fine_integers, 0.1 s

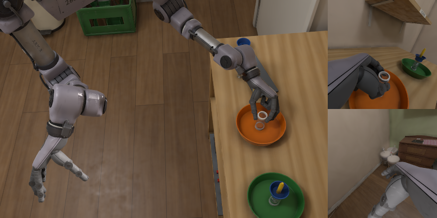R 413 -371 293, 62 -12 -78, -34 -93 -14, 96, tips 15 -12 123, 26 105 124, 5 106 125, -16 106 122, -40 102 103. L 540 270 71, 42 -63 -65, -86 -50 -7, 22, tips 19 -30 123, 22 -67 126, 5 -68 124, -12 -43 56, -28 -40 51. Base. Camera 892 -351 1132, -47 31 -82, 65 76 -8
41294,-37101,29336,-28918,5898,-10446,9600,1500,-1205,12306,2592,10543,12444,500,10633,12532,-1610,10618,12174,-3972,10202,10319,54048,27038,7065,22113,-13120,10600,2181,1918,-3023,12301,2220,-6652,12552,500,-6756,12449,-1182,-4328,5557,-2771,-4000,5111,0,0,0

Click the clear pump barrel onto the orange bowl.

41065,-37168,29311,-28939,5897,-10421,9600,1499,-1201,12307,2592,10540,12445,500,10631,12533,-1610,10615,12175,-3972,10200,10320,53721,26951,6853,22149,-12962,10229,713,2249,-7605,9602,2018,-3819,11339,500,-4130,11243,-1162,-4337,5559,-2749,-4007,5104,2,1,2
